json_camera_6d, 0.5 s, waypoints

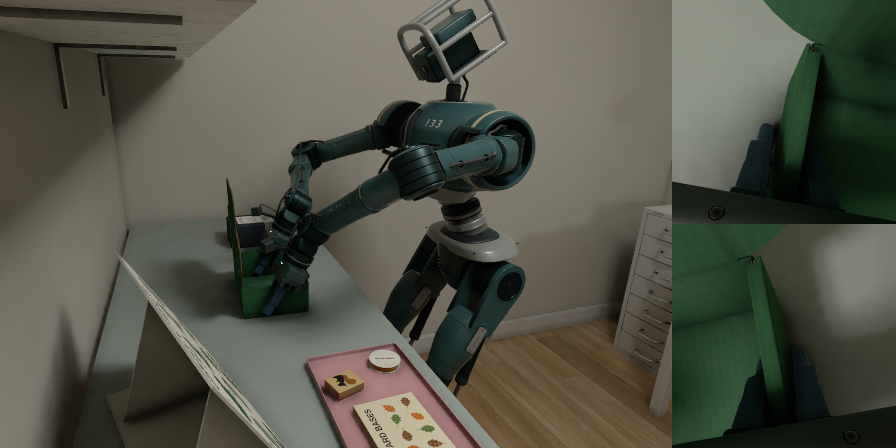R -212 120 1273, -53 84 10, -28 -29 91, 15. L -157 189 1066, -52 85 11, -29 -29 91, 19. Base. Camera 532, 2 -95 -30
{"right": {"position": [-0.212, 0.120, 1.273], "rotation": [-0.798, -0.459, -0.392, -0.284, -0.287, 0.915], "gripper": 0.015}, "left": {"position": [-0.157, 0.189, 1.066], "rotation": [-0.807, -0.442, -0.393, -0.286, -0.290, 0.913], "gripper": 0.019}, "base": [0.000, 0.000, 0.000]}

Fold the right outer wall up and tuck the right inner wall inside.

{"right": {"position": [-0.195, 0.070, 1.267], "rotation": [-0.795, -0.461, -0.394, -0.291, -0.281, 0.915], "gripper": 0.026}, "left": {"position": [-0.138, 0.140, 1.055], "rotation": [-0.793, -0.455, -0.404, -0.298, -0.289, 0.910], "gripper": 0.026}, "base": [0.000, 0.000, 0.000]}
